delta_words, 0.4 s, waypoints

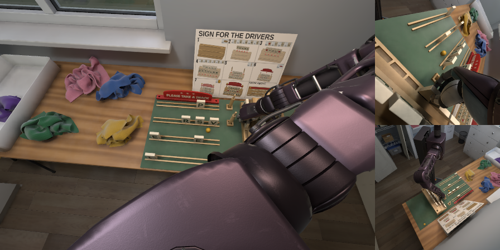R 260 572 301, 34 92 17, -94 33 10, 8, tips 13 30 104, 19 51 103, 3 51 102, -8 34 55, -18 33 50. Base. Head -32 64. Camera 654, 0 90 44, 100 0 0

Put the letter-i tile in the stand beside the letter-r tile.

R right 8 down 7 away 3 tipnear 3 tipleft 8 close 8t500508498i500497500m500497499l500500499 B500500500
